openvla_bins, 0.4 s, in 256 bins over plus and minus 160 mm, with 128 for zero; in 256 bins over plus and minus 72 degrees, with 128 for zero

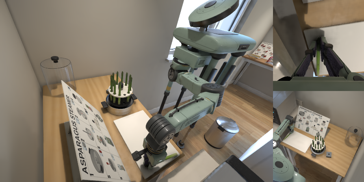R 57 311 527, -7 79 61, -38 -58 72, 11. Base. Camera 1423, 12 -80 -59

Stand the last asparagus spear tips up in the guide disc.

129 92 113 131 129 133 16 128 128 128
